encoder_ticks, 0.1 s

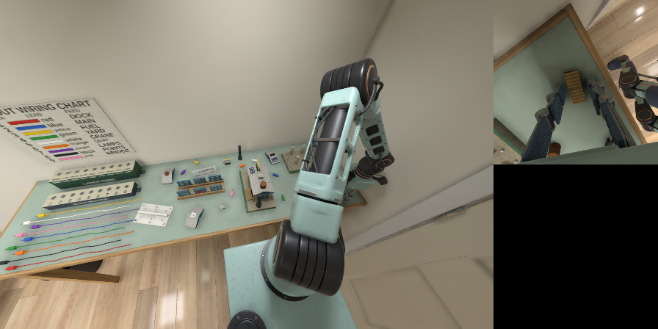R joints 28 57 -40 106 58 40 4, 274 -409 23, 0 0 -100, -95 30 0, 42. Torso joints 410. Base. Head -11 52. Camera -6 120 740, 60 -12 -79, -20 -98 0
2370,2699,1589,3252,2705,2508,2098,42,410,0,0,2048,1918,2639

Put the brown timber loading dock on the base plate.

2367,2697,1589,3255,2707,2501,2097,2,410,0,0,2048,1918,2639
